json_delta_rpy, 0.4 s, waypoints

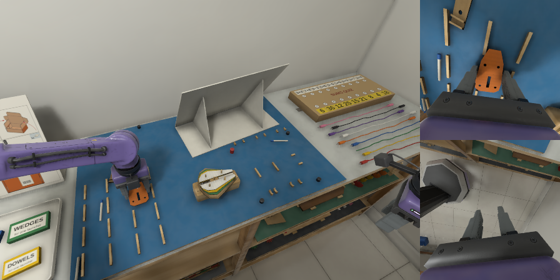R 359 -400 146, 0 0 -100, 74 -67 0, 35. L 460 264 27, -2 7 -100, 47 -88 -7, 55. Base. Camera 131 5 623, 69 4 -72, 6 -100 0

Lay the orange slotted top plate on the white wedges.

{"right": {"position": {"x": -0.1, "y": 0.0, "z": 0.1}}, "left": {"position": {"x": 8.9, "y": -64.5, "z": 84.5}, "rotation": {"roll": -1.9, "pitch": 0.9, "yaw": -25.3}, "grip": 0.49}}
